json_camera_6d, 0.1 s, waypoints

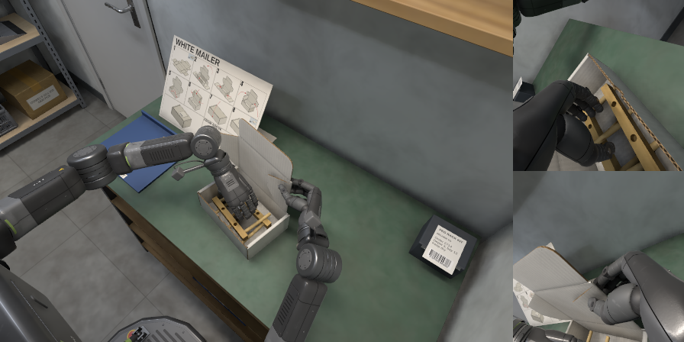R 72 38 801, -66 -42 63, 73 -54 41, 1, tips 16 39 123, 21 55 125, 4 55 123, -12 55 119, -27 54 109. L -58 105 913, 12 50 86, -55 -69 48, 48, tips 15 -15 124, 21 -78 125, 4 -78 125, -13 -78 122, -28 -81 109. Base. Camera 862, 0 -59 -81
{"right": {"position": [0.072, 0.038, 0.801], "rotation": [-0.171, -0.726, -0.666, 0.734, -0.545, 0.405], "gripper": 0.001, "thumb": [0.016, 0.039, 0.123], "index": [0.021, 0.055, 0.125], "middle": [0.004, 0.055, 0.123], "ring": [-0.012, 0.055, 0.119], "little": [-0.027, 0.054, 0.109]}, "left": {"position": [-0.058, 0.105, 0.913], "rotation": [-0.827, 0.527, -0.194, -0.549, -0.687, 0.475], "gripper": 0.048, "thumb": [0.015, -0.015, 0.124], "index": [0.021, -0.078, 0.125], "middle": [0.004, -0.078, 0.125], "ring": [-0.013, -0.078, 0.122], "little": [-0.028, -0.081, 0.109]}, "base": [0.000, 0.000, 0.000]}

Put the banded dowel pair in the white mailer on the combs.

{"right": {"position": [0.072, 0.039, 0.803], "rotation": [-0.172, -0.731, -0.660, 0.730, -0.545, 0.413], "gripper": 0.000, "thumb": [0.014, 0.052, 0.118], "index": [0.021, 0.047, 0.122], "middle": [0.005, 0.048, 0.119], "ring": [-0.011, 0.053, 0.118], "little": [-0.027, 0.054, 0.109]}, "left": {"position": [-0.074, 0.070, 0.884], "rotation": [-0.828, 0.526, -0.193, -0.548, -0.688, 0.475], "gripper": 0.048, "thumb": [0.014, -0.015, 0.125], "index": [0.020, -0.078, 0.125], "middle": [0.003, -0.078, 0.125], "ring": [-0.013, -0.078, 0.122], "little": [-0.027, -0.081, 0.109]}, "base": [0.000, 0.000, 0.000]}
